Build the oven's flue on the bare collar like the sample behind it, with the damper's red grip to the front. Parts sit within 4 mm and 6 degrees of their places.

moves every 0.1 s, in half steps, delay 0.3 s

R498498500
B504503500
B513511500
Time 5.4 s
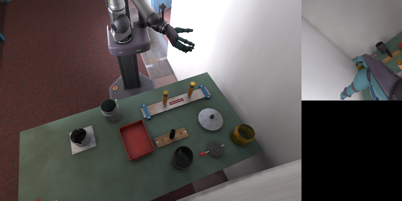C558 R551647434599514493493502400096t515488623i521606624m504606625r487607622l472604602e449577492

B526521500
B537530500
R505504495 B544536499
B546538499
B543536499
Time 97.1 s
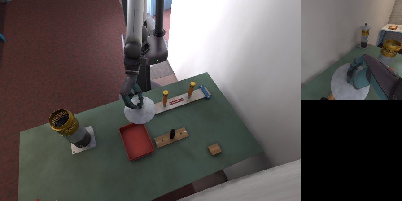C558 R481667347543578454427500432014t515531624i523561625m506560625r490542556l478542551e485578463

R367458482500534500500
R367458482500534502500
R367460482500534502500
R367462482500534502500e509510443
R367464482500534500500t504520493r500501500
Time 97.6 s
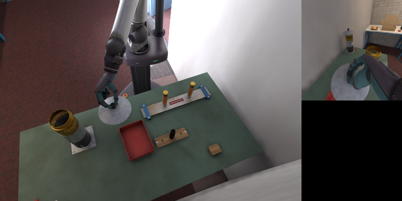C558 R451657342530578444411501454014t515531624i523561625m506560625r490542556l478542551e488578458

R365466482498534500500
R365468482498536500500
R365474482500534500500
R373482485500534500500
R383496486500530500500
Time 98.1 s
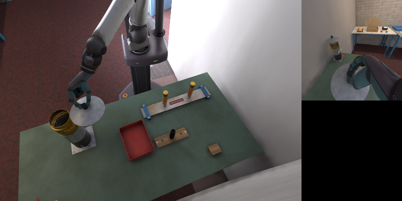C558 R424650338515578439403500476014t516531624i523561625m506560625r490543556l478542551e489581444

R405510488500526502500
R426522493500522502500
R454524496498516502500
R476516499498510500500
hold
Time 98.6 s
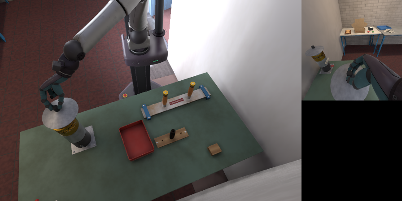C558 R399649334502578437400500498014t516531624i523561625m506560625r490543556l478542551e487587428

R498498504500502500500
Rt502520493
hold
R500498502
R502506504502500502500
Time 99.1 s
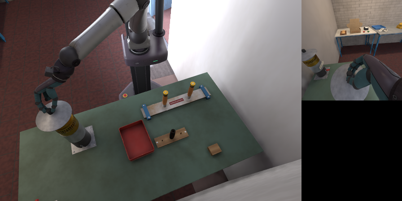C558 R394652333498578437400500503014t516531624i523561625m506560624r490543556l478542551e486589424

R503514506505500505500
R503524508505500505500
R503530508505500505500
R501532508
R500532504
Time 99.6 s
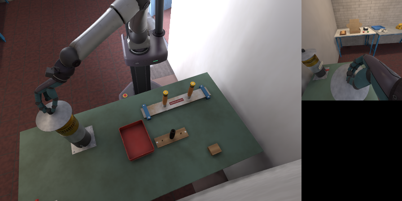C558 R394653334497578438400499504014t516531624i523561625m506560625r490543556l478542551e487589424

R500526502
R500522502
hold
hold
hold
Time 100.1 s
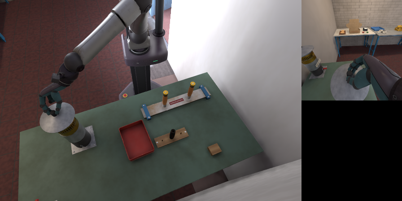C558 R395659334496580440400497504014t516531624i523561625m506560625r490543556l478542551e488591421

R500498504t501520493m499491496
hold
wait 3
R502500504
hold
hold
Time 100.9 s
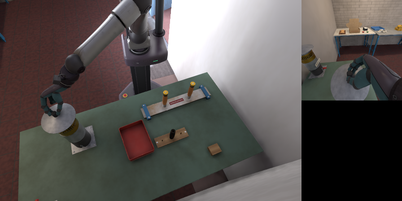C558 R395661334496580440400497504014t515531624i523561625m506560624r490543556l478542551e488591421

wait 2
Rt500510497i500495498m500495498
Rt499500500i500499500m500499500
Rt500498500i500502500m500502500
Rt500496500i499504500m500505500
Rt500490500i500511500m500513500r500499502l500499501
Rt500488500i500513500m500514500r500500504l501497503
Rt500492500i501509500m500509500r500499505l501498505
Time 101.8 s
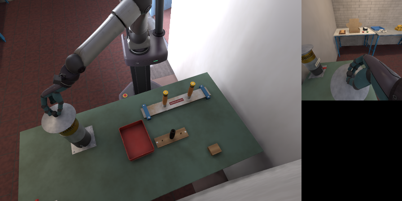C558 R395661335496580440400497504019t515529624i523563625m506562625r490543556l478542551e488591421

Rr500499503
Rr500497504l500500502
Rm500500501r500498503l500500503
Rr500498503
Rr500500502l500500503
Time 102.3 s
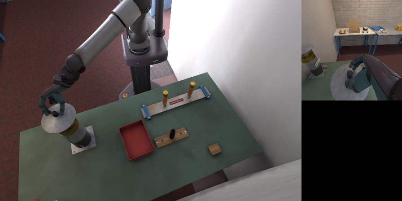C558 R395661335496580440400497504042t515518624i524575625m506575625r490542561l479539555e488591421

Rr500500502
hold
R501494506
R500484514
R501468524
R504454537
R504442547
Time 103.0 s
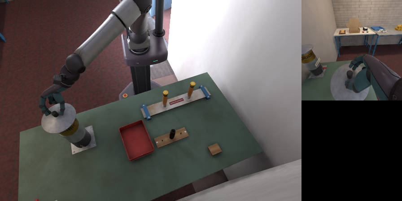C558 R395661335495580440400497504042t515518624i524575625m506575626r490540566l478539559e488591421

R503432555
R503430555
R502438549
R502454536
hold
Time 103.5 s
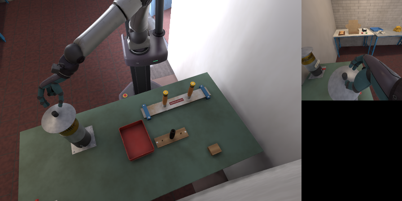C558 R396650343495580440400497504042t515518624i524575625m506575626r490540566l478539559e490585432

R501488510
R500496504
hold
hold
hold
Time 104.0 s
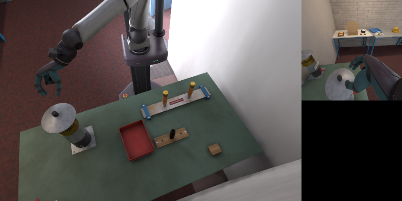C558 R396643348495580440400497504042t515518624i524575625m506575626r490540566l478539559e490583437

hold
hold
hold
hold
hold
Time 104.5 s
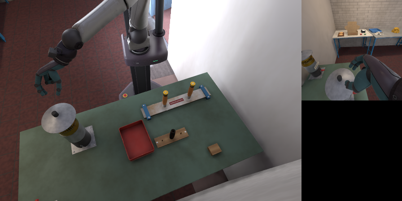C558 R396643348495580440400497504042t515518624i524575625m506575626r490540566l478539559e490583437

hold
hold
hold
hold
hold
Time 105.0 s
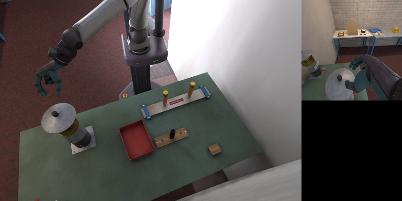C558 R396643348495580440400497504042t515518624i524575625m506575626r490540566l478539559e490583437

done
